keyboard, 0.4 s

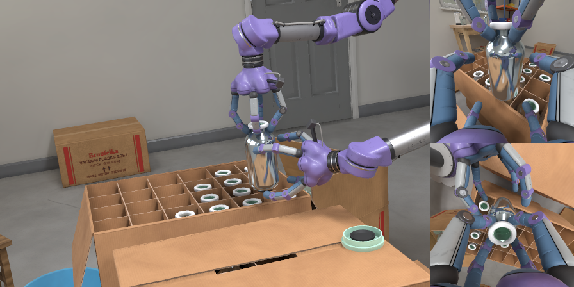R 77 461 1746, 0 100 1, -99 0 15, 44, tips 0 -32 177, 31 0 177, -1 32 177, -31 0 177. L 115 566 1710, -79 17 59, 33 -70 64, 159, tips 0 90 179, 89 0 179, 0 -89 179, -89 0 179. Camera 1356, -3 27 96, 99 10 0

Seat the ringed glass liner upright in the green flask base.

R> a1 s5 x15 index 1 -1 1 middle -1 -1 0 ring 0 1 0
